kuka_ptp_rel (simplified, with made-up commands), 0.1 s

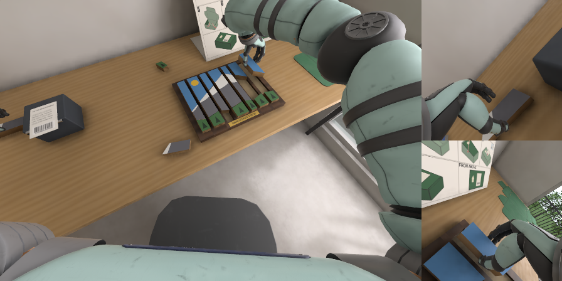R joints 111 23 -104 42 115 -100 135, 704 -122 860, -3 5 -100, 48 -87 -5, 29, tips 12 19 104, 20 60 105, 5 60 105. L joints 96 115 -120 76 132 -28 1, 410 723 843, 0 0 -100, -87 -49 0, 49, tips 13 -8 105, 20 -70 105, 5 -70 105. Torso joints 153. Base. Camera 192 6 1239, 41 3 -91, 5 -100 -1

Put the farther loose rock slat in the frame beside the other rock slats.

R: PTP_REL {A1 -0.02, A2 -0.05, A3 0.01, A4 -0.09, A5 0.00, A6 0.00, A7 -0.05}
R: GRIP(14.0)
L: PTP_REL {A1 -0.06, A2 -0.13, A3 -0.12, A4 -0.07, A5 0.16, A6 0.16, A7 -0.14}
L: GRIP(49.0)
